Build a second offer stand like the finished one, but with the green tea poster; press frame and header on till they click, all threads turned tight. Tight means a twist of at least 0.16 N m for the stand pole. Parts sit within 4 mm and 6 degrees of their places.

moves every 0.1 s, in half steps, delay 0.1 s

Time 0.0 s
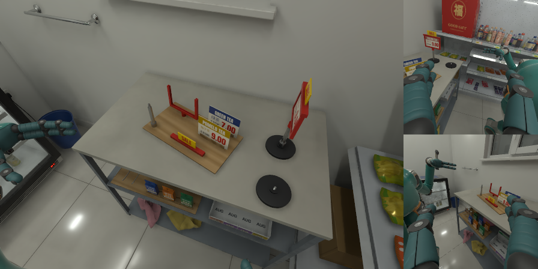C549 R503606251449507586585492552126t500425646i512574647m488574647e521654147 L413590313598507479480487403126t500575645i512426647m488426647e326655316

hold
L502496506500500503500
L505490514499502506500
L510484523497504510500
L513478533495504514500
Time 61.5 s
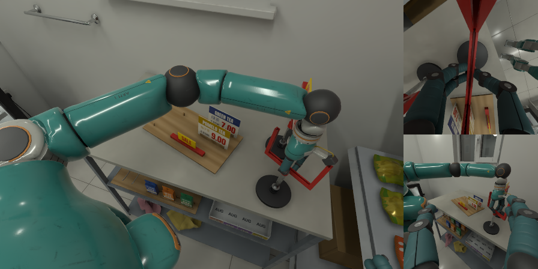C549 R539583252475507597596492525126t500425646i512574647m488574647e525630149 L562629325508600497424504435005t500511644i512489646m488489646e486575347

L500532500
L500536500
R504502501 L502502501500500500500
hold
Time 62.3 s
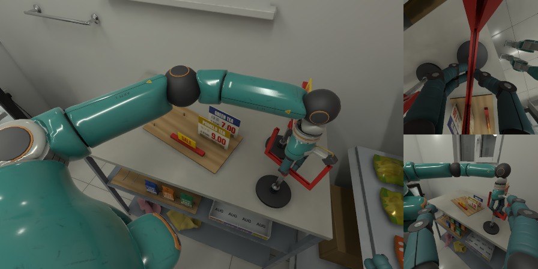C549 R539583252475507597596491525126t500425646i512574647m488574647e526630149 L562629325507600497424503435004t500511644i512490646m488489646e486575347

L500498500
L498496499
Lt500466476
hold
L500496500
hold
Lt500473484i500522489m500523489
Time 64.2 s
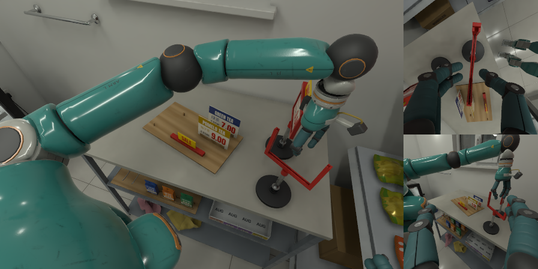C549 R539583252475507597596492525126t500425646i512574647m488574647e525630149 L562598327507600497424504436029t500524645i512477647m488478647e487558342

L487446571491494492500
L482480592482492484500
L480512601480494483500
L478528600483494486500
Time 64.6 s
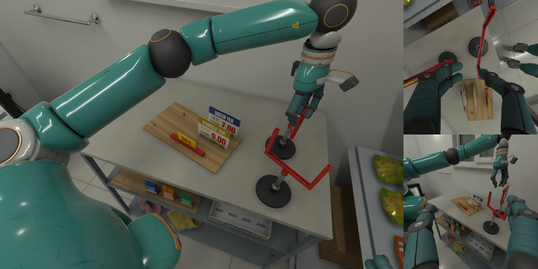C549 R539583252475507597596492525126t500425646i512574647m488574647e525630149 L559591342515598489427504432029t500524645i512477647m488477647e481556349

L474536593483494486500
L468538588485494484500
L458540587486494486500
L449540585483494486500
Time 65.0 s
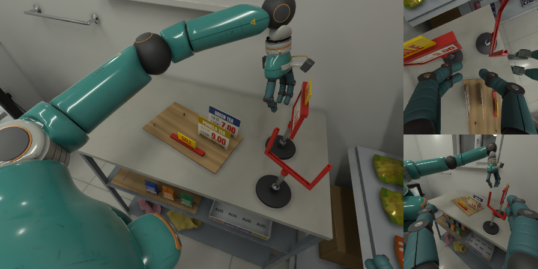C549 R539583252475507597596492525126t500425646i512574647m488574647e525630149 L553598363527594478430504428029t500524645i512477647m488477647e468564365

L443538580483494486500
L437538575483494486500
L430538567485494487500
L426540563485494487500
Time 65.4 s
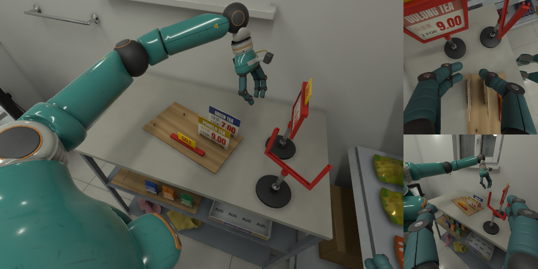C549 R539583253475507597596492525126t500425646i512574647m488574647e525630149 L540606380539587469434502425029t500524645i512477647m488477647e451574376

L428544560482494484500
L434552557482494484500
L448566543488496490500
L463578529
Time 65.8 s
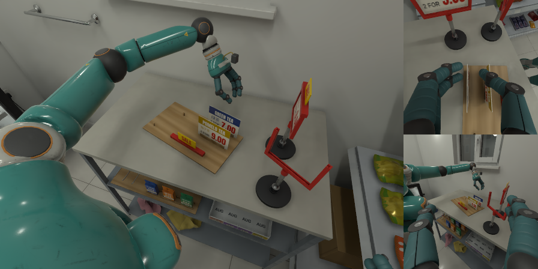C549 R539583253475507597596492525126t500425646i512574647m488574647e525630149 L525617393549578461438500422029t500524645i512477647m488477647e432582382

L480570514
L493552505
L499528502
hold
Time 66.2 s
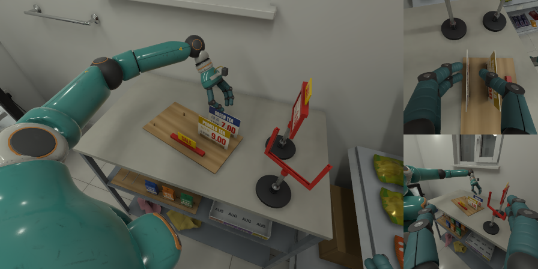C549 R539583253475507597596492525126t500425646i512574647m488574647e525630149 L521630396550577460438500421029t500524645i512477647m488477647e427589382

L500500500
hold
L500502500t500497500i500505500m500504500
L502516501500496500500t500496500m500505500
L503532505500494500500t500496500i500505500m500505500
L503550505498494499500t500499500i500501500m500501500
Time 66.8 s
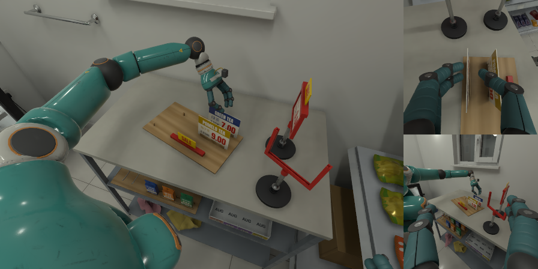C549 R539583253475507597596492525126t500425646i512574647m488574647e525630149 L521633396551577461440500420023t500521645i512481647m488481647e427591382

L503560505498494499500t500493498i500506498m500506498
L503552503t500498500i500501500m500501500
L502534501t500495499i500505499m500505499
L500516500t500502501i500499501m500499501
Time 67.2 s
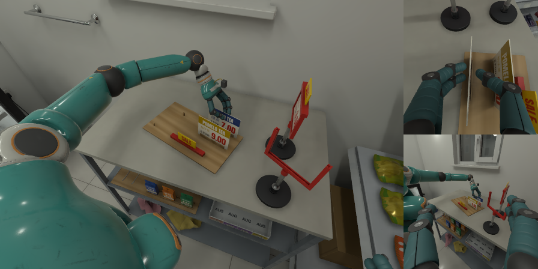C549 R539583253475507597596492525126t500425646i512574647m488574647e525630149 L522643397552577462442499418015t500517644i512485646m488484646e427596381

Lt500501501
Lt500502501
Li500498500
Lt500496500i500504500m500504500
L500500500i500505500m500505500
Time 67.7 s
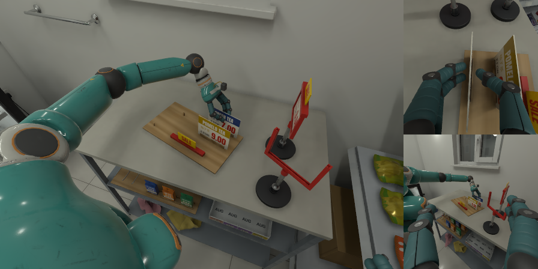C549 R539583253475507597596492525126t500425646i512574647m488574647e525630149 L522645397552577463442500418017t500518645i512484647m488484647e427597381

Lt500495500i500505500m500505500
Lt500495500i500505500m500505500
Lt500496500i500505500m500505500
Lt500495500i500505500m500505500
